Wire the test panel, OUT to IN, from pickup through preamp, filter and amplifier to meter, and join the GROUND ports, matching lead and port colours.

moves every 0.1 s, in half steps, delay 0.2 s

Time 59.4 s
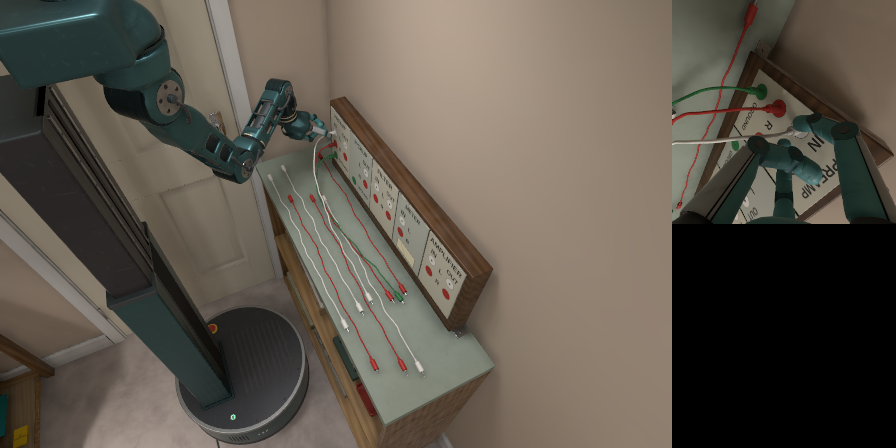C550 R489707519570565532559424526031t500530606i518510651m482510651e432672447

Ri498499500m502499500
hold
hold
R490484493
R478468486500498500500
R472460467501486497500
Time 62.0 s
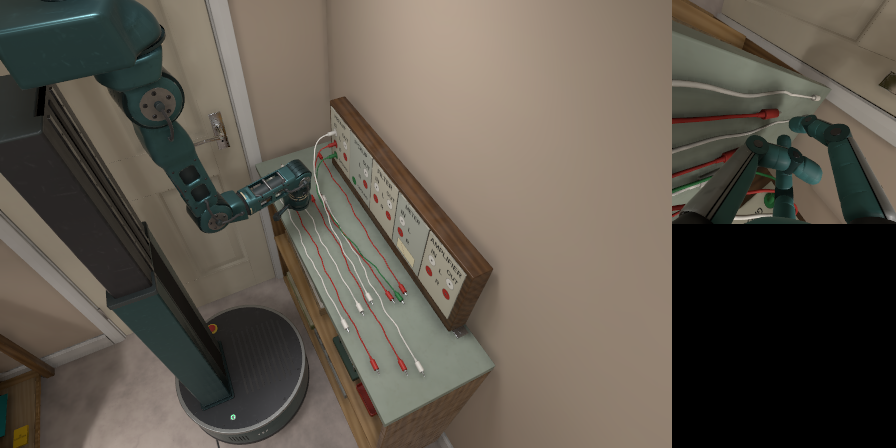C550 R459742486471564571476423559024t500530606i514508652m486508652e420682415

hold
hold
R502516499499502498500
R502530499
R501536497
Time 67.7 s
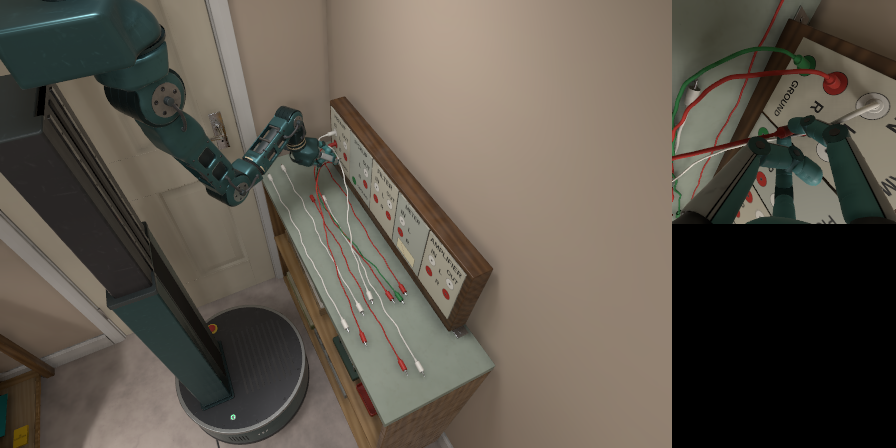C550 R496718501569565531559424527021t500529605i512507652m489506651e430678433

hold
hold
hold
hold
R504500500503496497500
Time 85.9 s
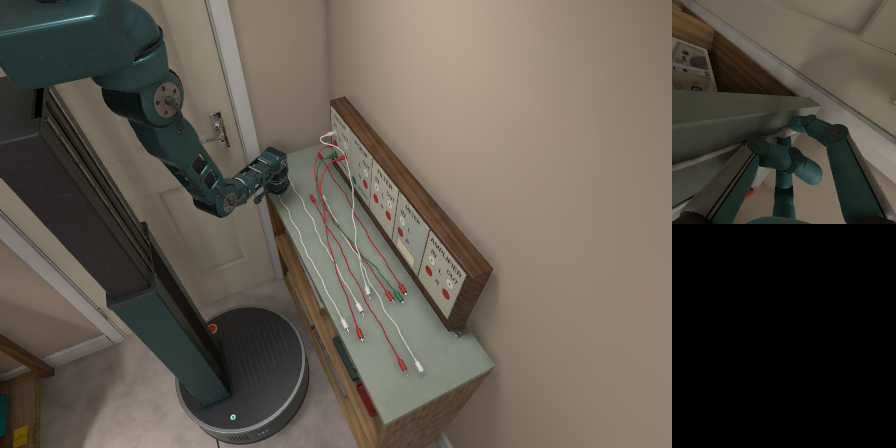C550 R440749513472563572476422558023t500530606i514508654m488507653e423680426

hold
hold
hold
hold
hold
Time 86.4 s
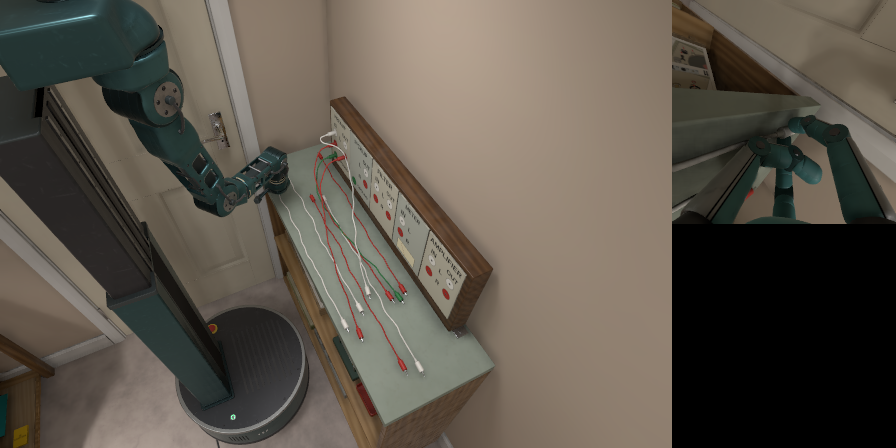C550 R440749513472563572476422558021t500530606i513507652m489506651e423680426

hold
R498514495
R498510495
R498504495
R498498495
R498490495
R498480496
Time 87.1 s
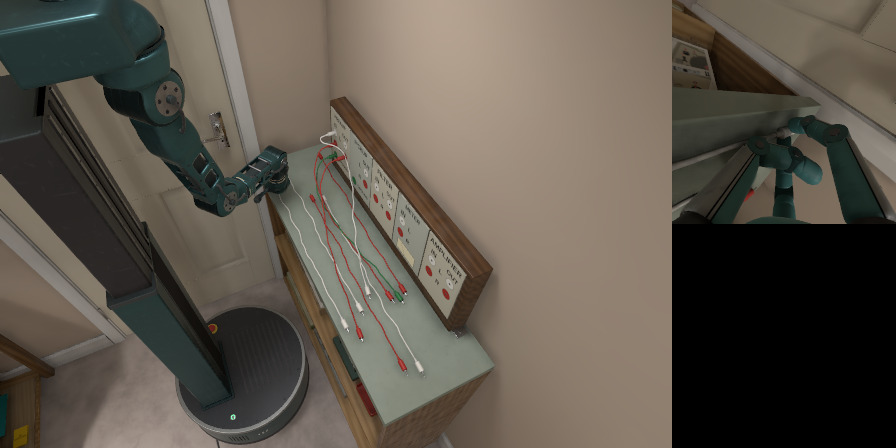C550 R440749513472564571476423560021t500530606i512507652m489506651e423680426

hold
R500494500
hold
hold
hold
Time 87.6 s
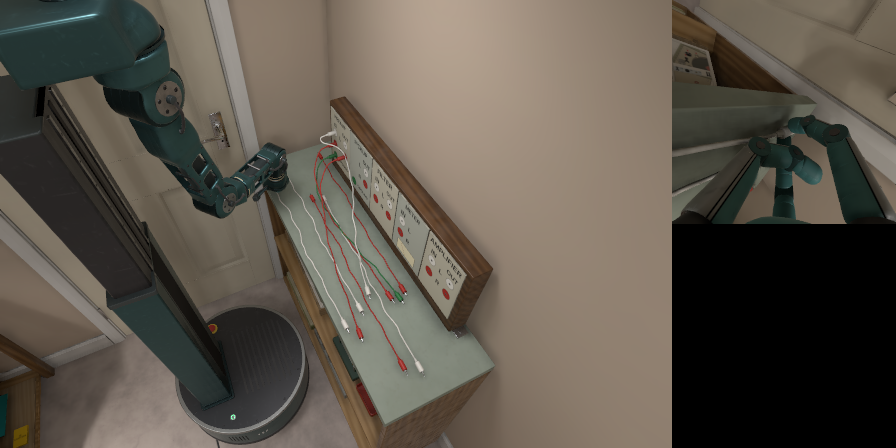C550 R439747512472565571476424560021t500530606i512507652m489506651e422680425

R503480497500502500500
R506456495500506500500
R516432497500518500500
R528418503500532500500
R536408508500544500500
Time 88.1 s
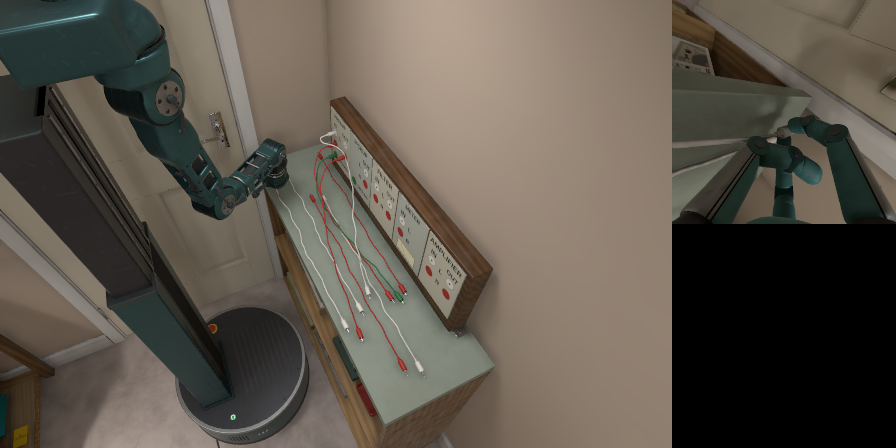C550 R441739512476565572479424561021t500530606i512507652m489506651e421681423

R543406513500552500500
R545406517500556500500
R546408519500558500500
R549412515501558502500
R552420507501558502500
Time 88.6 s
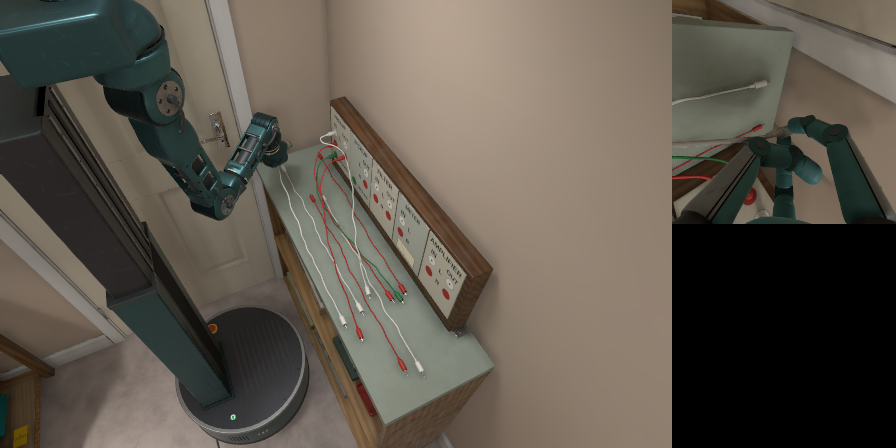C550 R451717515506565576505424565021t500530606i512507652m489506651e421681424

R558438493504558498500
R564458478505556498500
R572478461505556498500
R579490451504558498500
R581502446500558500500
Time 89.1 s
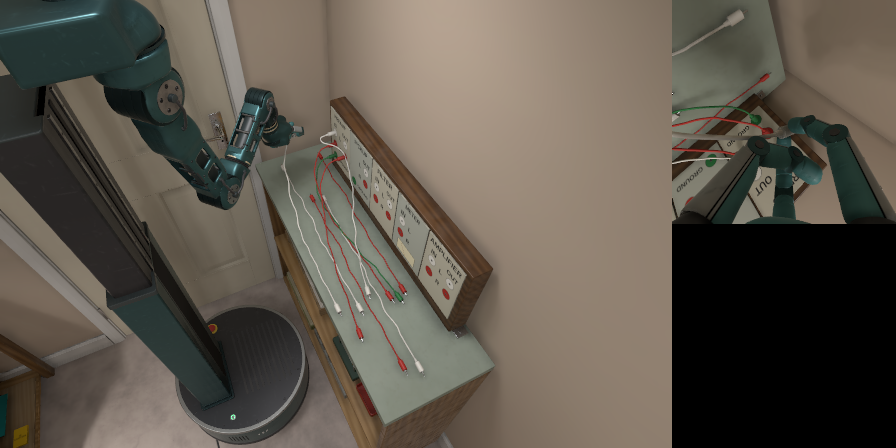C550 R467701513543563565535422552021t500530606i512507652m489506651e424679431

R583512450499556503500
R579524462497550503500
R573530478495540504500
R558526493496524502500
R544518504498510501500
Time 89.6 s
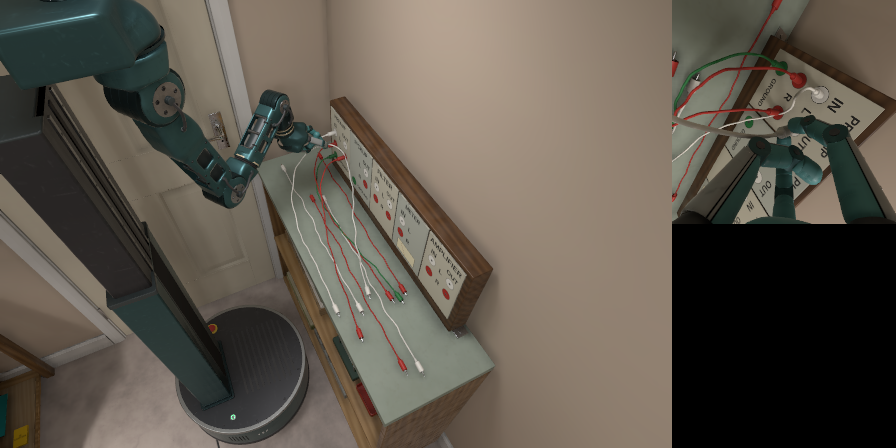C550 R491704500568565535558424529021t500530606i512507652m489506651e429678433

R523508507
hold
R498500501500500500500
hold
hold
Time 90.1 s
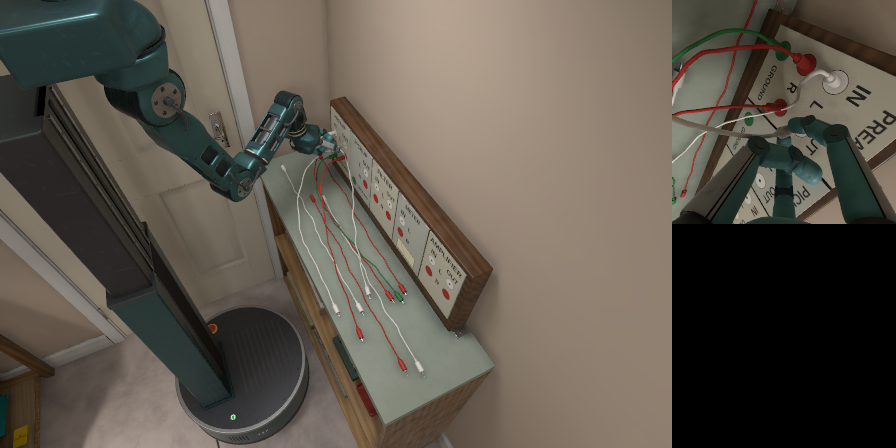C550 R496707501569565531559424527021t500530606i512507652m489506651e432676436

hold
R504500500501500497500
R507498501504500494500
R510500502
R511500504
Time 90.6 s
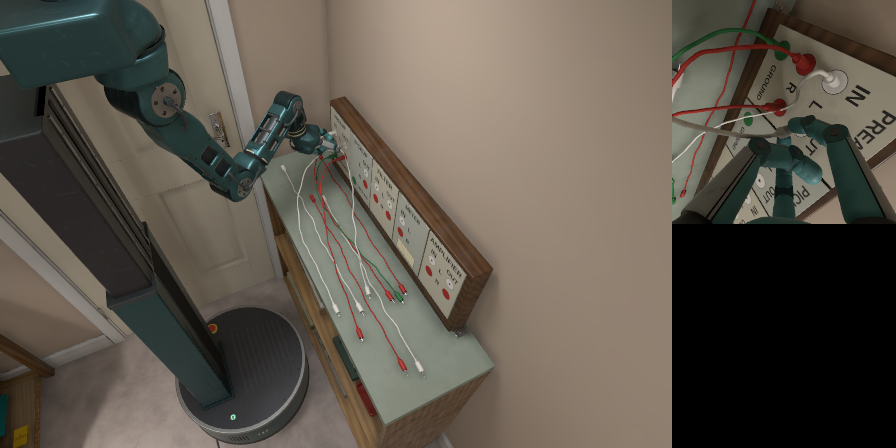C550 R497706501570564532558423526021t500530606i512507652m489506651e432676436

R511500504
R509500505
R506500504
R505500502
R504500500
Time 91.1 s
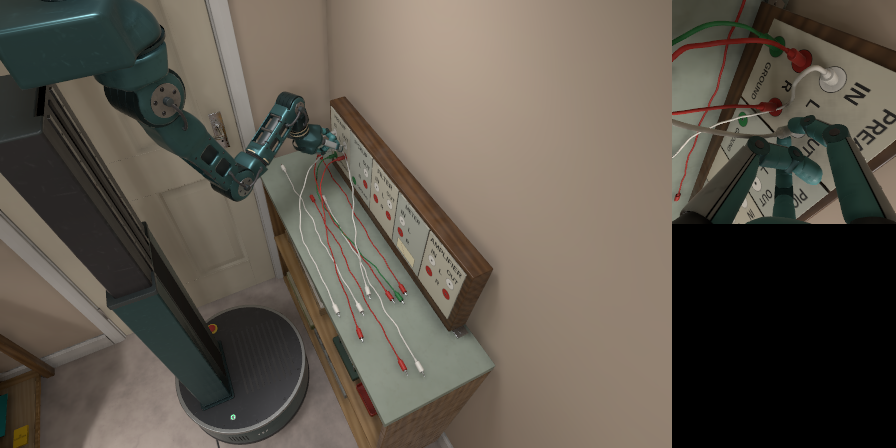C550 R499706502571563532557422526021t500530606i512507652m489506651e433676436

hold
hold
hold
R508500503
R513500505
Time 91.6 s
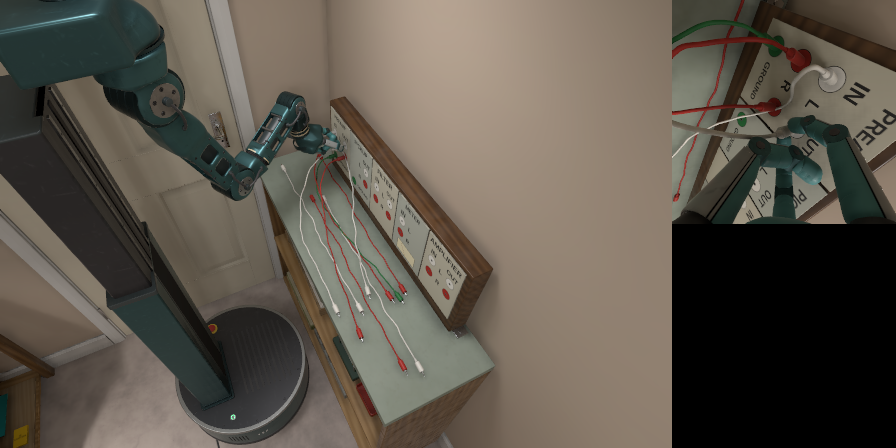C550 R499706502571563532557422526021t500530606i512507652m489506651e433676436

R516500506
R513500505
R511500504
hold
R507502501
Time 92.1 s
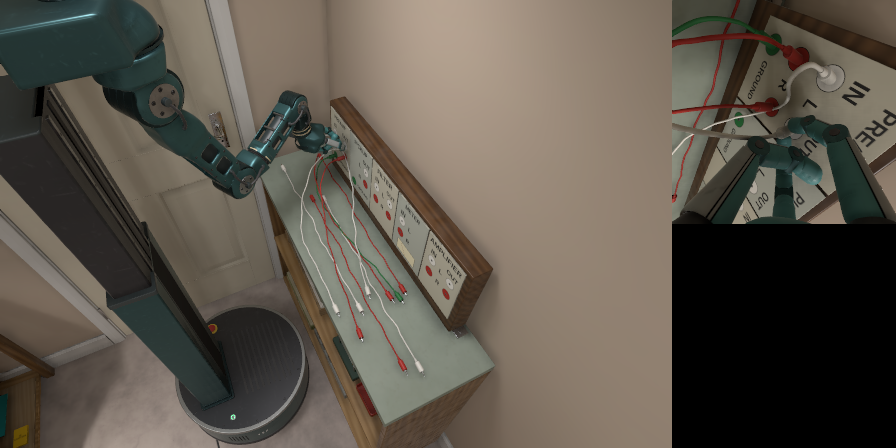C550 R501706503571563532557422526020t500530606i512507652m489506651e434675437

R504502500
hold
hold
Rt500500499i501500499m499501499
R504500500i510506500m491505499
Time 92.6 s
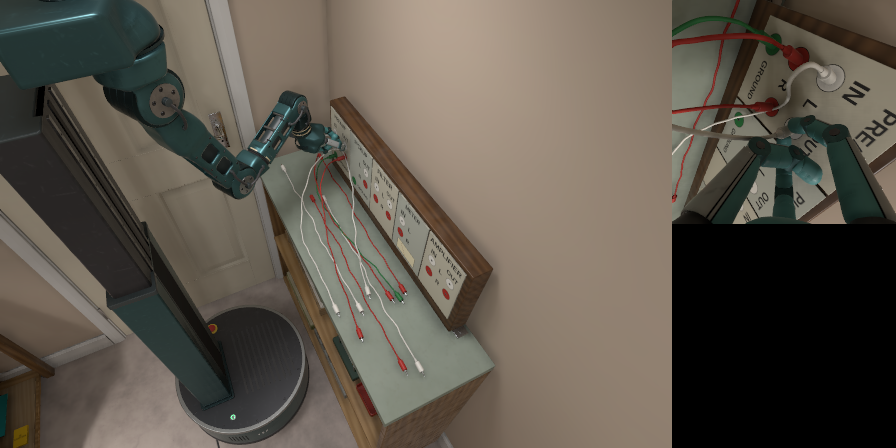C550 R501706503571563532557422526020t500530606i512507652m489506651e434675437

Ri509505498m491505498
Rt500500501i510506499m490506499
Ri501501501m497502502
Ri497498502m501499503
Ri495497502
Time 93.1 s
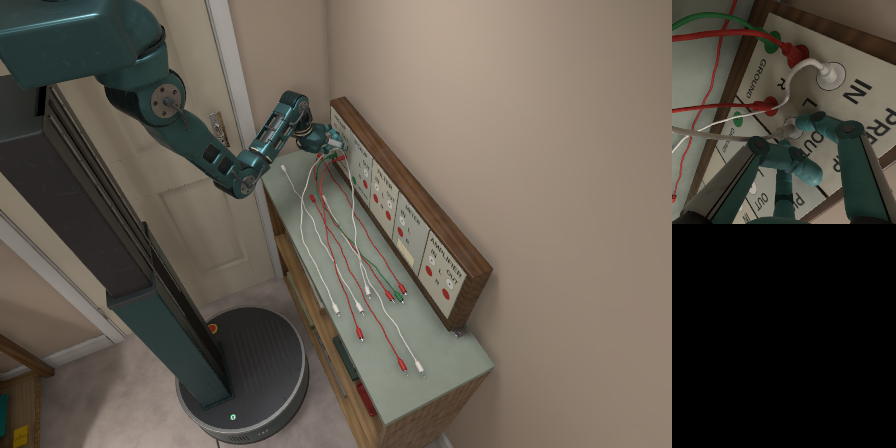C550 R502706503571563532557422526036t500530606i522513650m480512649e434675437

Rm503498501
hold
Ri499499500
hold
hold
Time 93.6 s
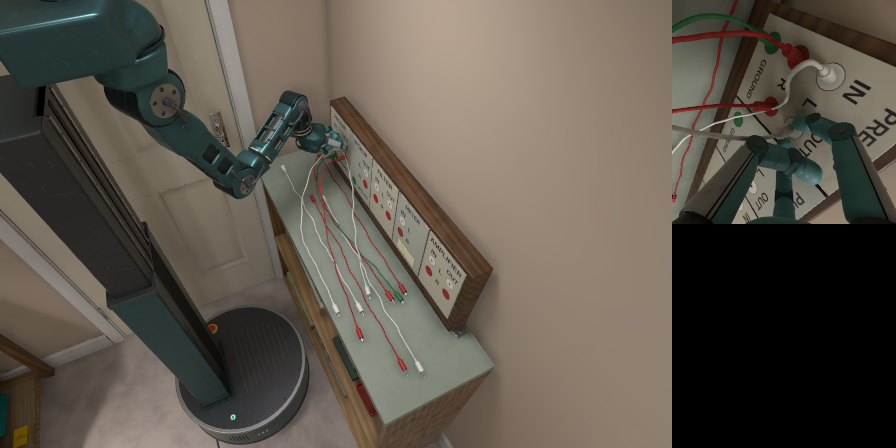C550 R501706503571563532557422526030t500530606i518510653m482510652e434675437

R487500495
R474502490498500501500
R470502487499500503500
R475500489499500503500
R484500494
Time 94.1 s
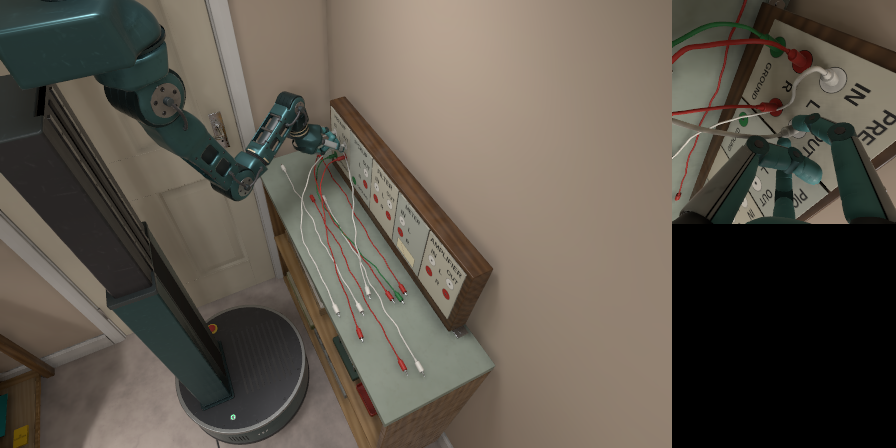C550 R497707501570564532558423526030t500530606i517510653m483510652e432676435

hold
hold
hold
R500500500i492495500m509495501
Ri487493497m512493498
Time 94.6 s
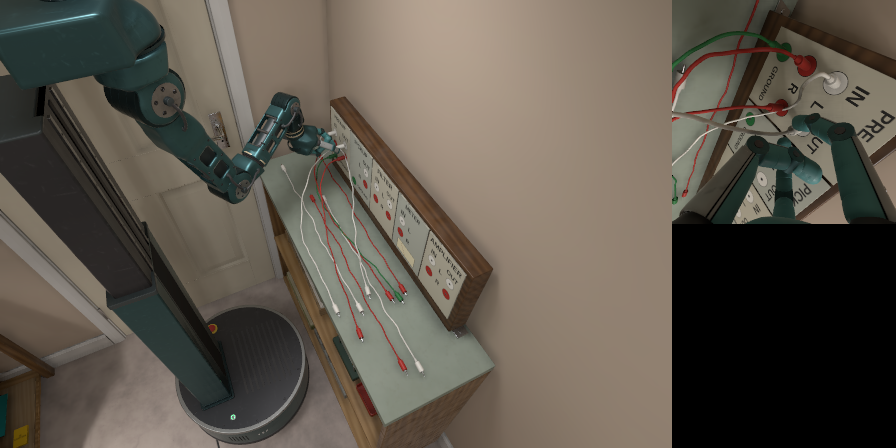C550 R495707500570564532558423526030t500530606i517510653m483510652e431677435

Ri488493497m512493497
hold
Ri489493495m512493495
Ri484491491m517490491
Ri482490489m518490489
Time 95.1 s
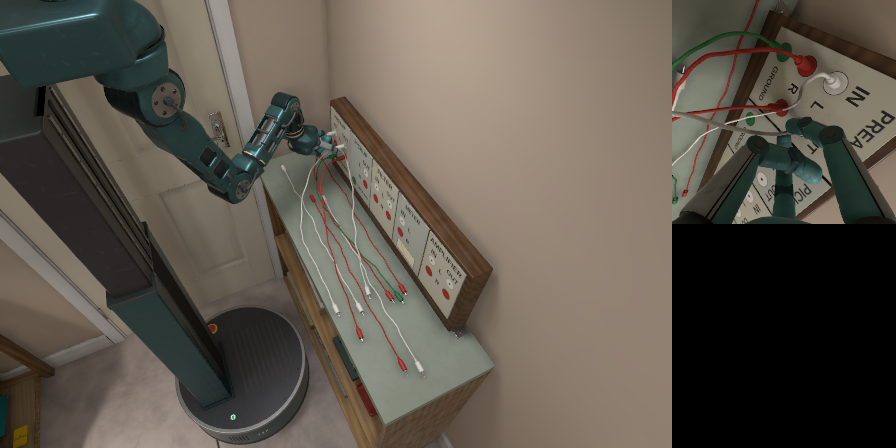C550 R495707500570564532559423526018t500530607i510506653m490506653e431677435

Rt500500499i480489487m520489487
hold
hold
R505498502
R511498506
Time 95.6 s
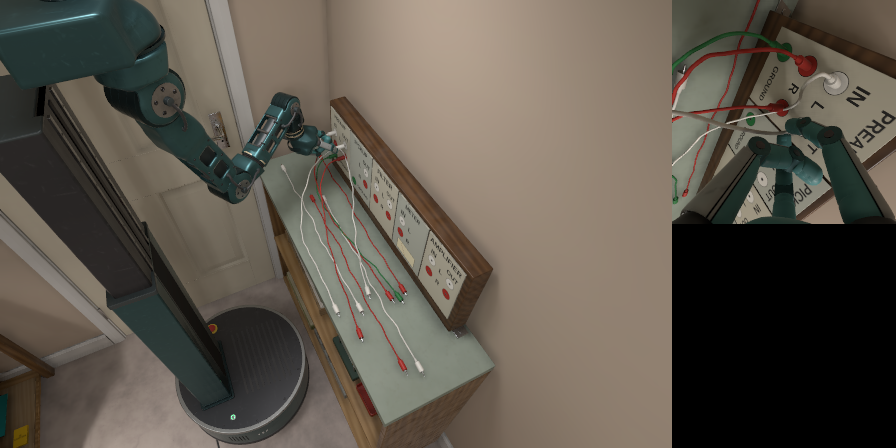C550 R495707500570564532559423526017t500530606i509505653m491505653e431677435

R517498508
R522496510
R528496514
R530496513t500500501i494497496m506496496
R525496511t500500499i490494493m510494493
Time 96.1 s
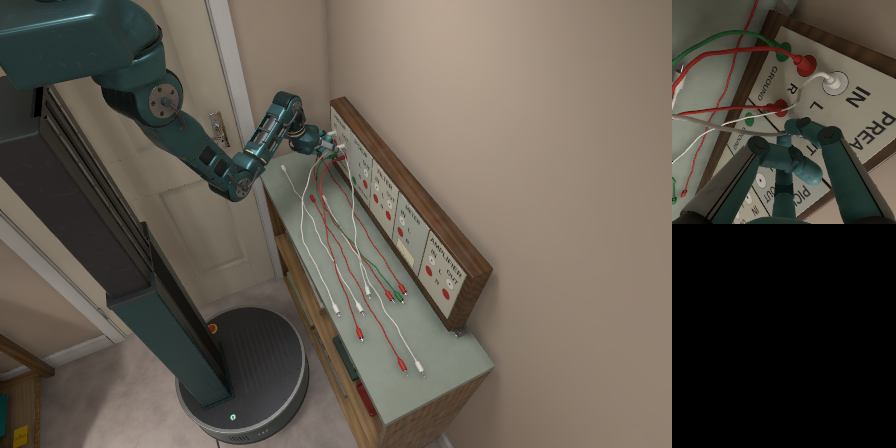C550 R497707501569565531559424527016t500530606i508505653m491505653e432676436

Ri487492491m513492490
R516494506i483490488m517490488
R508494503i482489488m519489487
R503496501t500500501m518489488
R500496500
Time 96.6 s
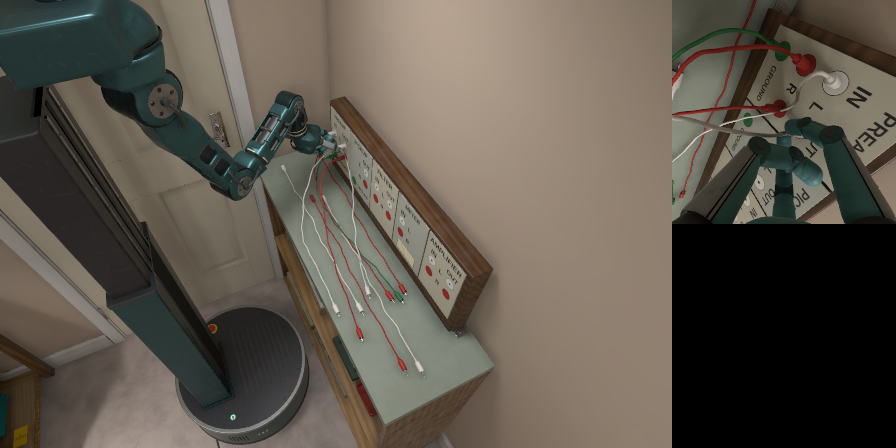C550 R497707501569565531559424527016t500530605i509505651m491505651e433676437

R499496498
hold
hold
hold
hold
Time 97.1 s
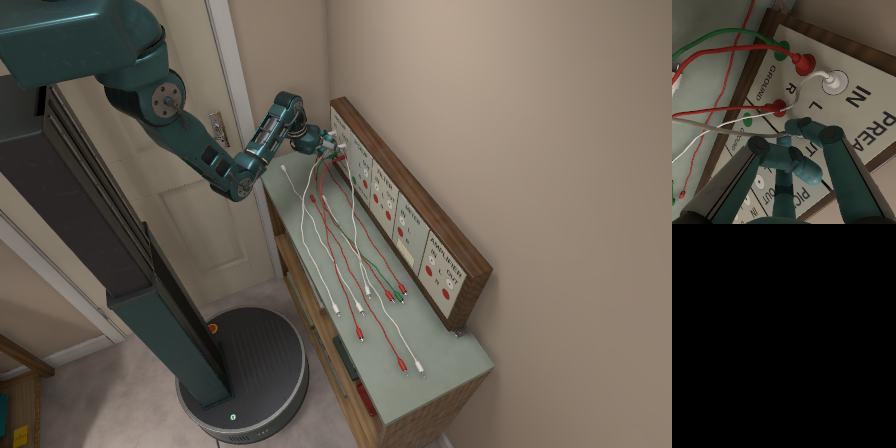C550 R497707501570564532559424527016t500530606i509505652m491505652e432676436

hold
R499494498
hold
hold
Rt500500501i506504500m494504500
Ri510506499m490506499
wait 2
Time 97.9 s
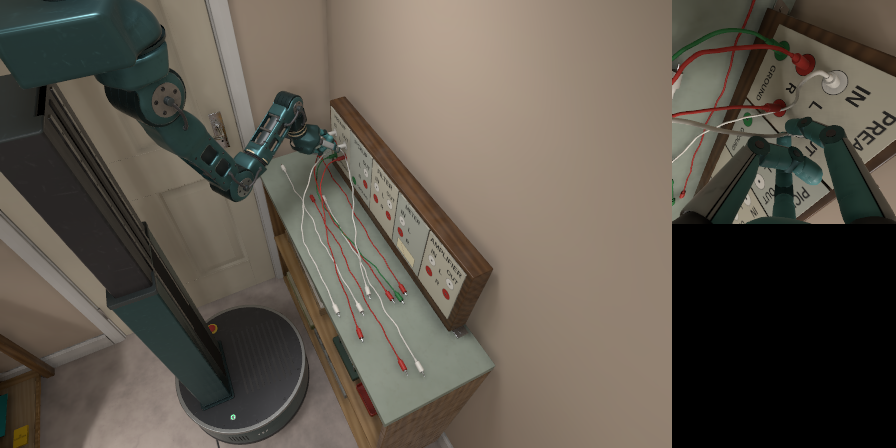C550 R497706501570564532559424526019t500530606i511506651m489506651e432676436

Ri500500501m500500501
Rt500500499i497498502m503498502
hold
Ri497498501m503498501
Ri498499500
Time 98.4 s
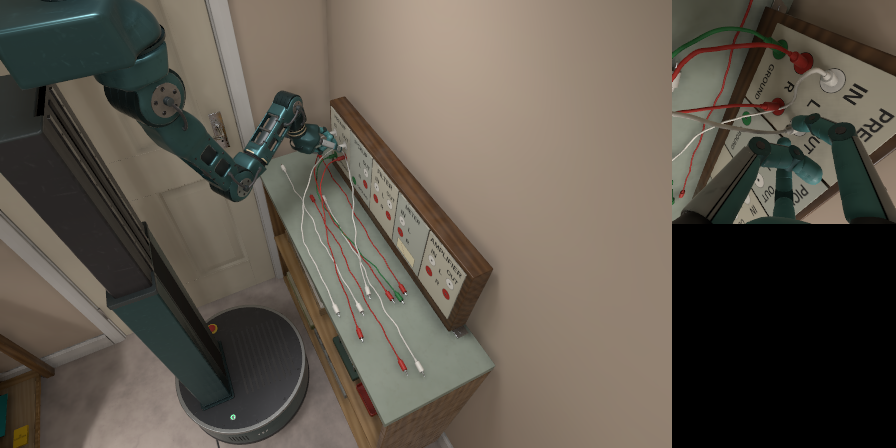C550 R497706501570564532558423526027t500530606i516509653m484509652e432676436

hold
Rt500500501
hold
hold
hold
R500502500
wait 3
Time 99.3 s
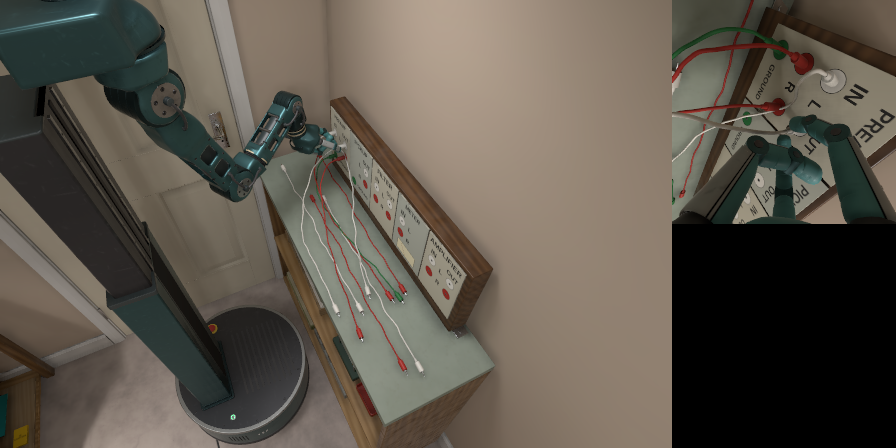C550 R497706501570564532558423526025t500530606i514508653m486508653e432676436

hold
R489482496
R480468485500502500500
R477464458503514497500
R483476429507528492500
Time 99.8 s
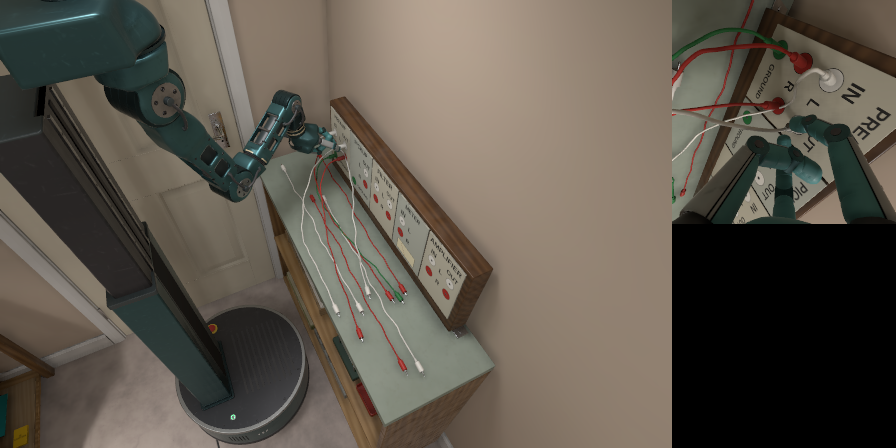C550 R495703500570564531559423526025t500530607i514508653m486508653e431677435

R500498403505544496500
R519522391501554502500
R531538389496560506500
R535544392496560506500
R536546396497560503500
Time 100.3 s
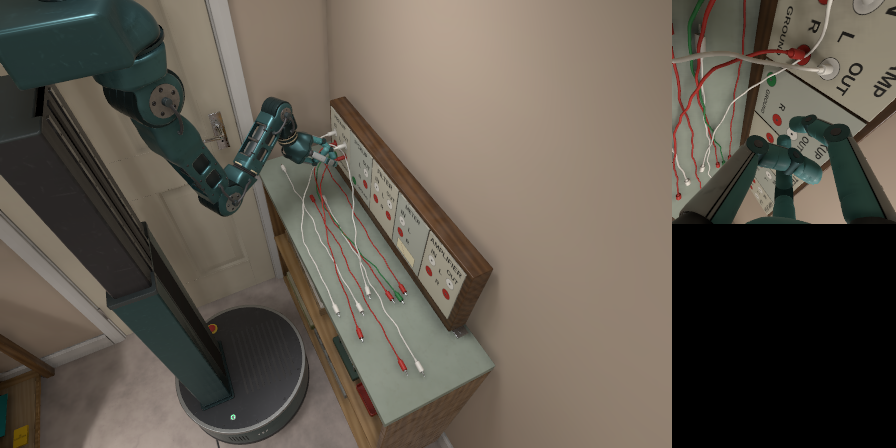C550 R495703478578562508562422504025t500530607i514508653m486508653e426680426

R536548396499560503500
R537548391498560501500
R537546391500558500500
R537546391500558500500
R537548391500558500500
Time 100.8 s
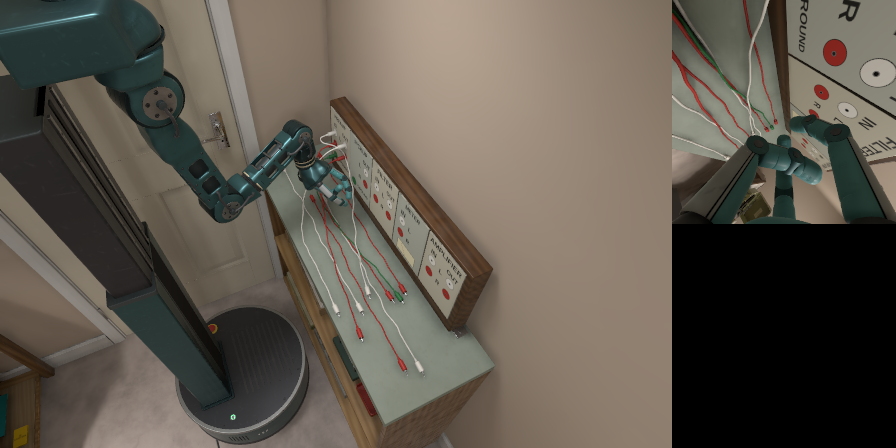C550 R506717446567565463557424469025t500530606i514508653m486508653e427680421

R536548390500558500500
R535548388500558500500
R536546390500560500500
R536546390500558500500
R534550399499552498500
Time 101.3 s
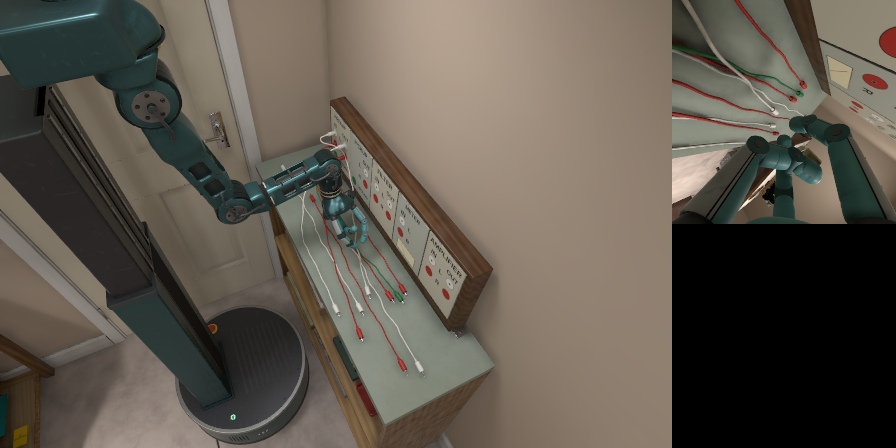C550 R514729417539565435534424445025t500530606i514508653m486508653e436679420

R528552417500542500500
R516548449500526500500
R507540477500512500500
R501526493
hold
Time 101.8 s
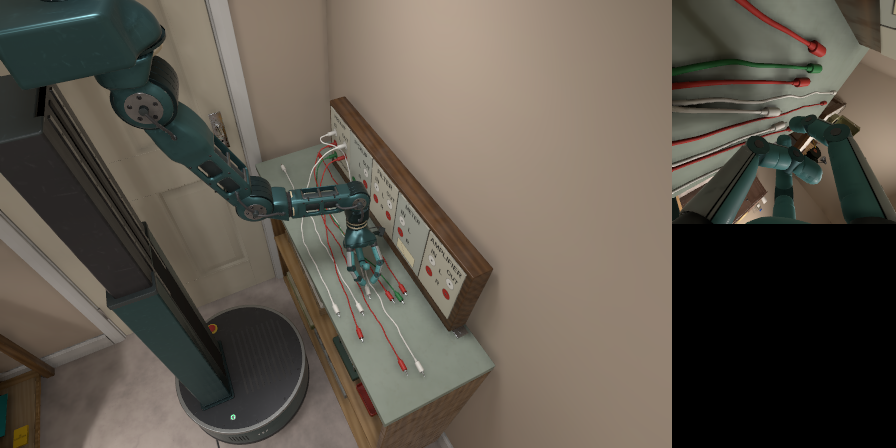C550 R519742399516564425514423437024t500530607i514508653m486508653e449674418

hold
hold
hold
hold
R503516501500502500500
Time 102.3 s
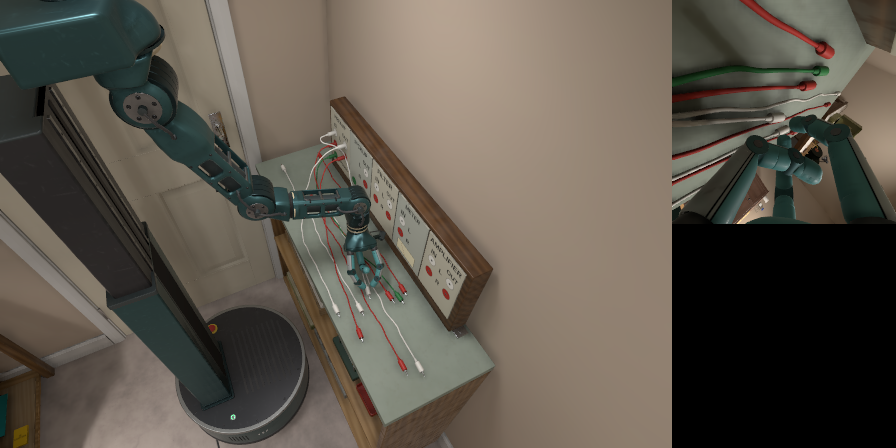C550 R519743398516564425514424437025t500530607i514508653m486508653e450674418

R505530502502504499500
R505536502502504499500
R503532501
R502526499
R500518500
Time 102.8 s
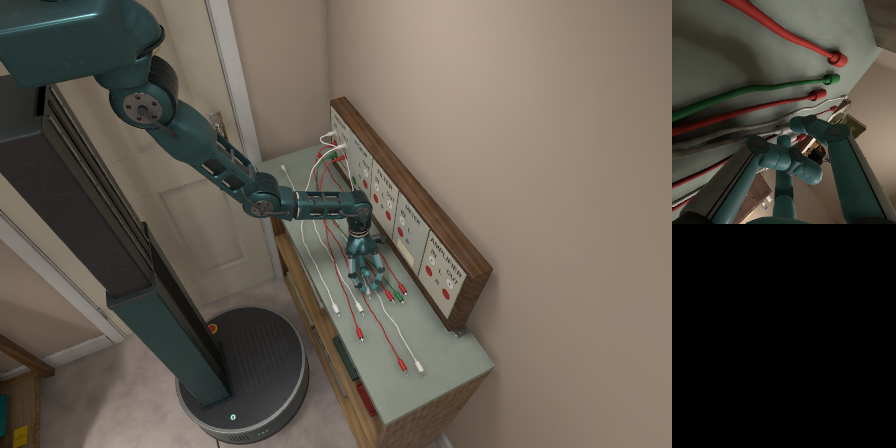C550 R520748399515565425513424436025t500530606i514508653m486508653e453672418

R498518501m501499499
Rm502499499
Rm503498499
hold
Ri501501502m505497499
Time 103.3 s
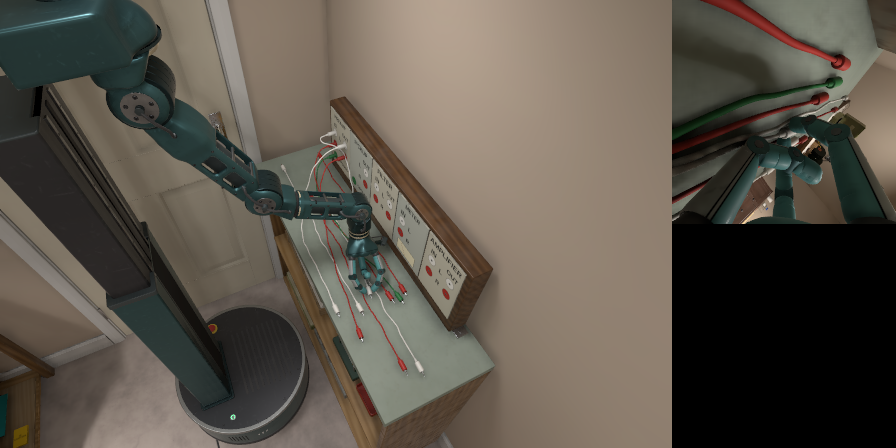C550 R520749399516564425511423437025t500530606i514508652m485509652e456671419

Ri487493496m514492495
Ri481489488m519489488
Rm519489488
hold
Ri483490489
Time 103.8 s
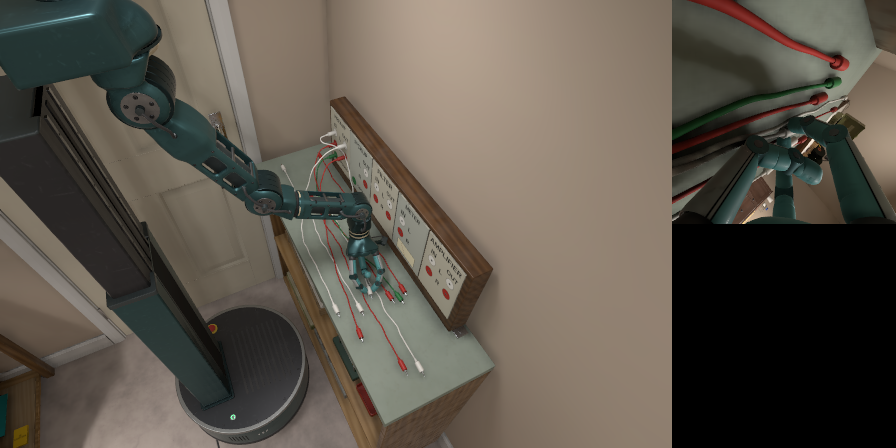C550 R521749398516564425511423437022t500530607i512507651m488507651e456671419

hold
hold
Rt500500499
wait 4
Rt500500501
hold
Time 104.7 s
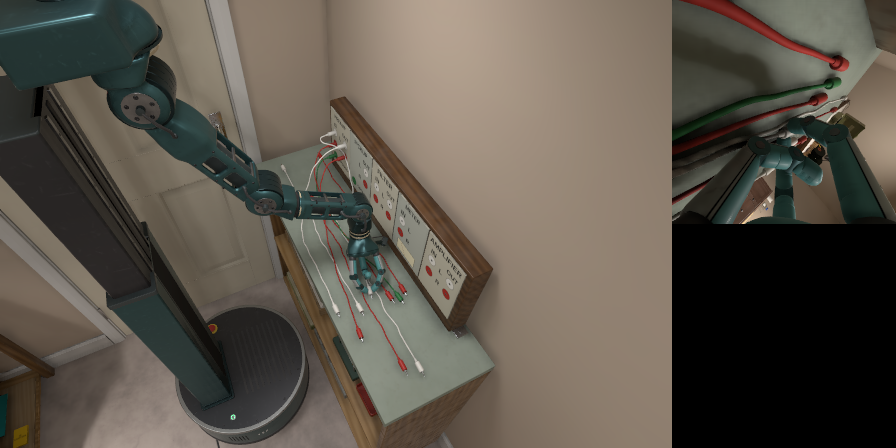C550 R521749398516564425511423437022t500530606i512507651m488507651e456671419

hold
R495514502
R495510502
R495504502t500500499
R495496502
R496476502
R497448499
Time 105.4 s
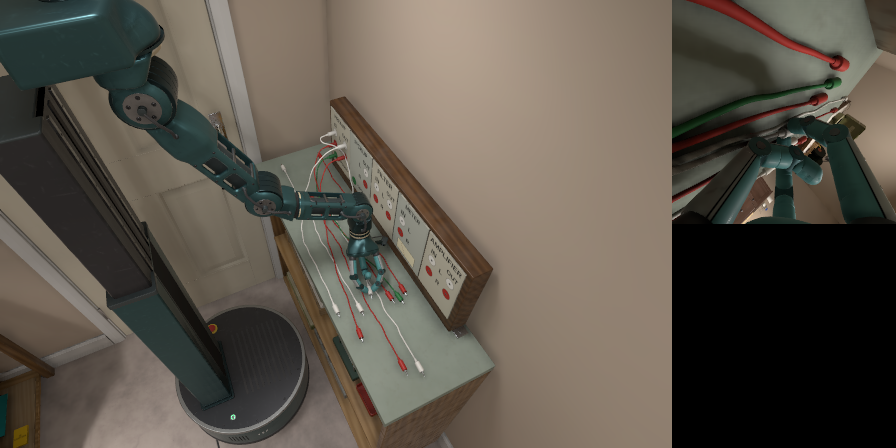C550 R521749398516564425512424437021t500530606i512507651m489507651e455672419

R494420492496500500500
R493400485490502498500t500500501
R494388481486502498500
R493384479484502498500
R493386479484502498500
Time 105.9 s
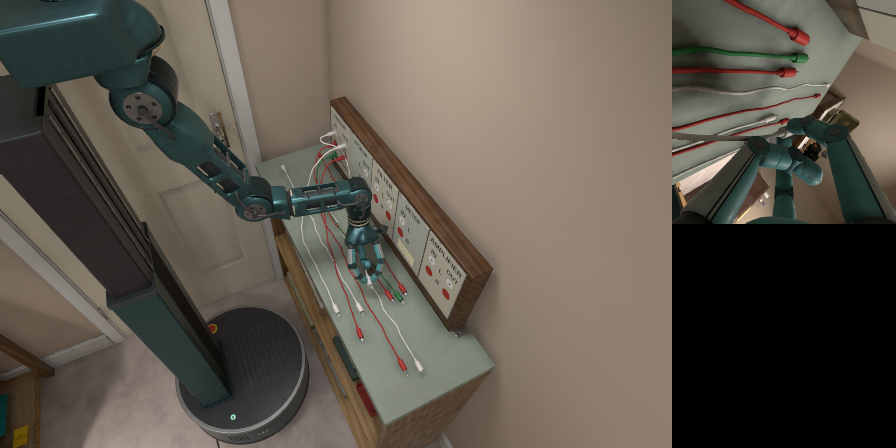C550 R519728396516561422511421440021t500530606i511507651m488507651e448675417

R491394480486502498500
R493416484488502499500
R495444489491502500500
R499470494
hold
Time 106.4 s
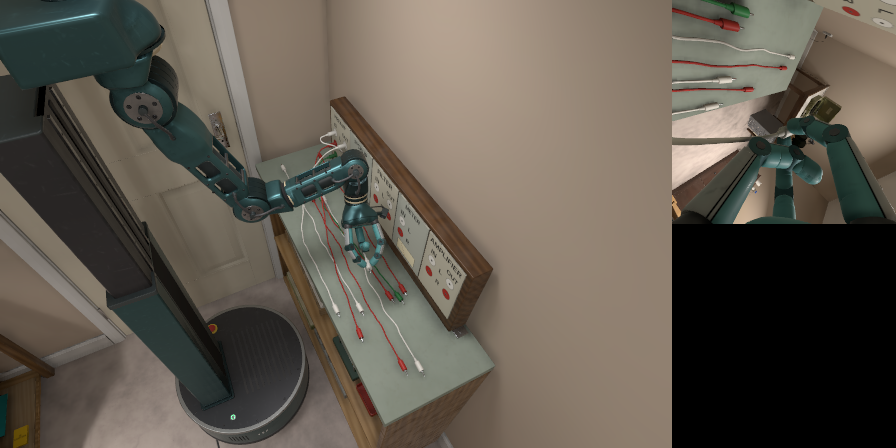C550 R517705392516553417510415448021t500530606i511507651m488507651e447675418

hold
hold
hold
hold
R500500496
R502500490
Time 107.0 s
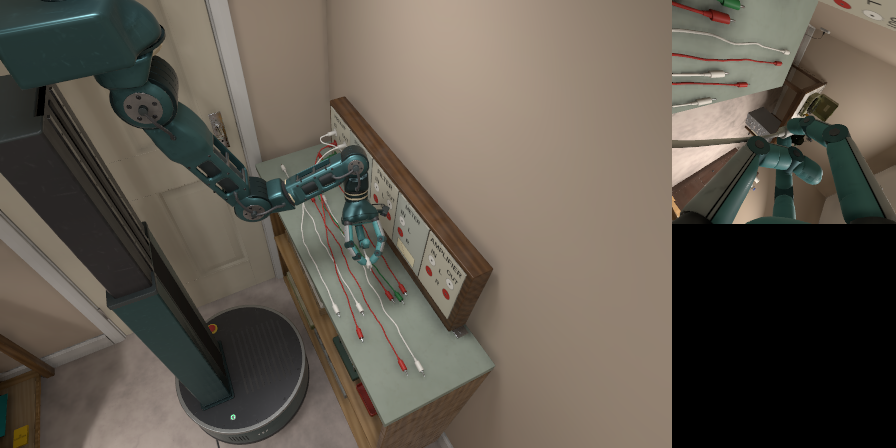C550 R517703391516552416510415449021t500530607i511507651m488507651e448675418

R502498486
R501498487
R501498487
R501500487
R501498488
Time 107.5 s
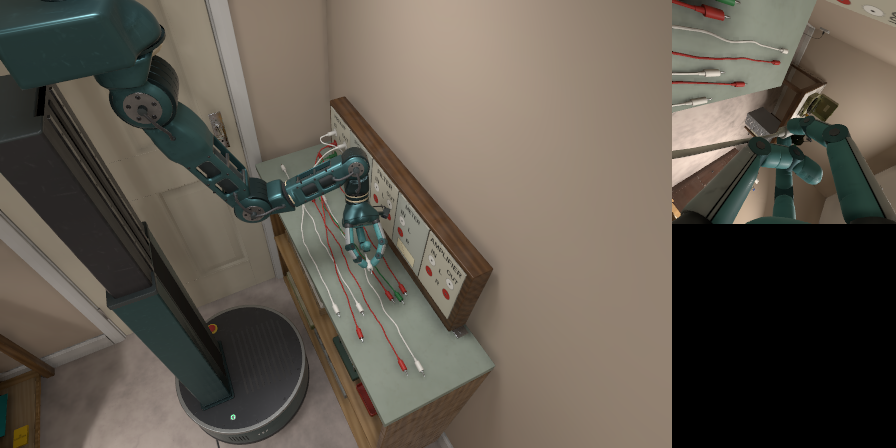C550 R518703388516552416510415449021t500530606i511507651m488507651e448675417

R502498486
R502498484
R501498482
R501498482
R502500486
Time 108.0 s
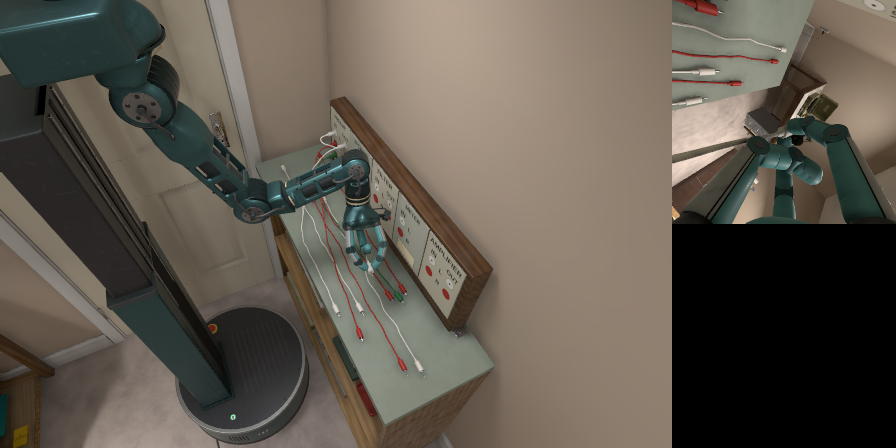C550 R518702386516552416509415449021t500530606i511507651m489507651e448675416

R502498490
R502498490498500501500
R501498488
R501500488
R501498487
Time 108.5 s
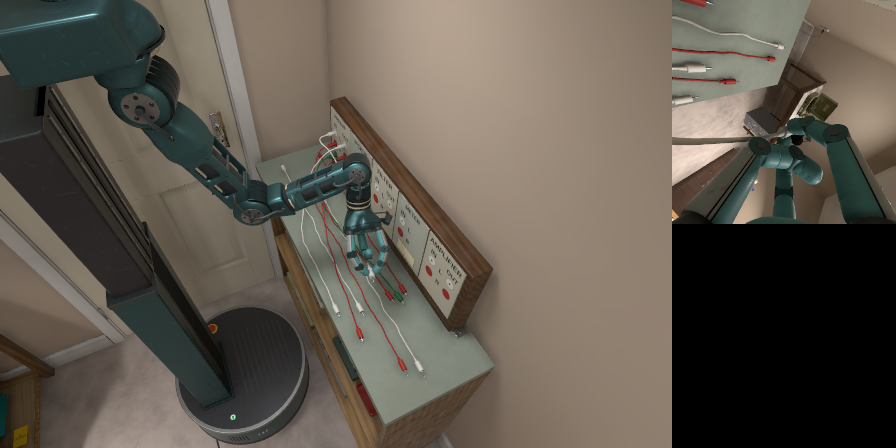C550 R519702383515552416510414449021t500530606i511507651m489507651e448675415

R501498487
R501498488
R502498490
R501498488
R501498488
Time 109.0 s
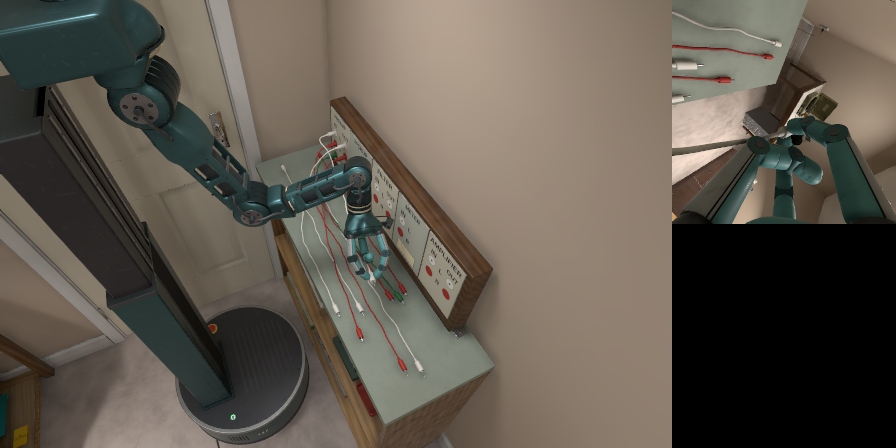C550 R519702379515552416510414449021t500530607i511507651m489507651e449675414

R501498488
R501498488
hold
hold
hold
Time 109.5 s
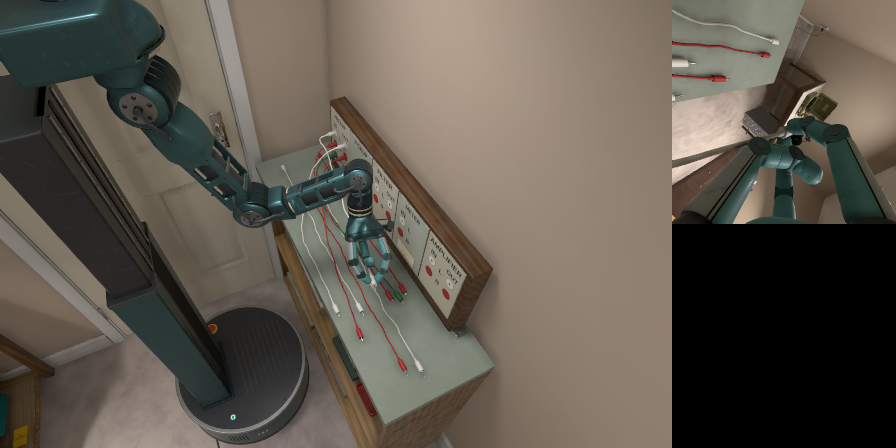C550 R519701376515552416510414449021t500530606i511507651m489507651e449675413

hold
hold
hold
hold
hold
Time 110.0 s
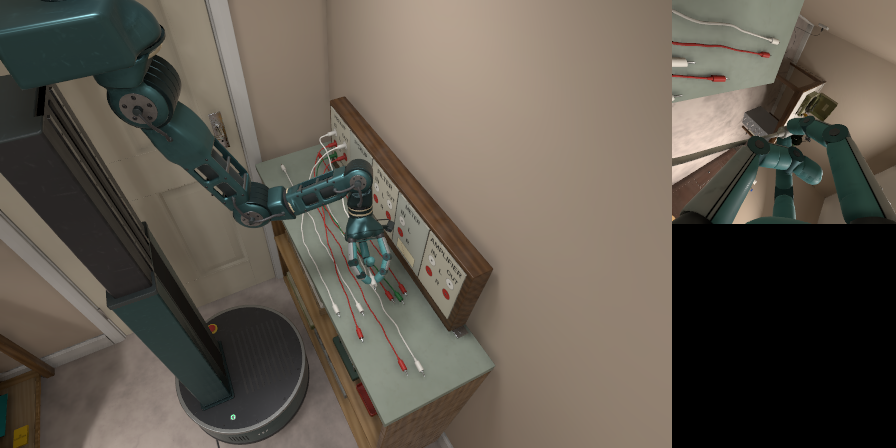C550 R519701376515552416510414449021t500530606i511507651m489507651e449675413

hold
R501516506502498499500
R500536515504496500500
R502560523507492501500
R503576531508488503500
